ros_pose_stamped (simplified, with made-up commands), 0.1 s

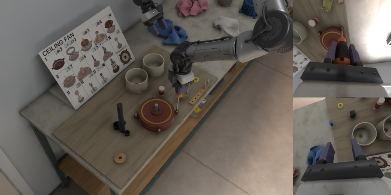R 210 4 179, -33 58 -75, 87 50 0, 50. L 260 393 204, -1 0 -100, -20 98 0, 33. Base. Camera 615 1105 1105, -19 -60 -78, -96 30 0
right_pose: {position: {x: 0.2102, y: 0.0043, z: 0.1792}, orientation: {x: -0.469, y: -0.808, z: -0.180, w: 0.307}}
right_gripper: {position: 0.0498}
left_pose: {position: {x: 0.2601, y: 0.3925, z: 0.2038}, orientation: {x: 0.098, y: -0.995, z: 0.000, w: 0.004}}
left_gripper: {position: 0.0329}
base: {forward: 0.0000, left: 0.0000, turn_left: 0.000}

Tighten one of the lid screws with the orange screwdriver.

right_pose: {position: {x: 0.2103, y: 0.0043, z: 0.1792}, orientation: {x: -0.469, y: -0.808, z: -0.180, w: 0.307}}
left_pose: {position: {x: 0.2599, y: 0.3926, z: 0.2040}, orientation: {x: 0.324, y: -0.946, z: 0.001, w: 0.004}}
left_gripper: {position: 0.0002}
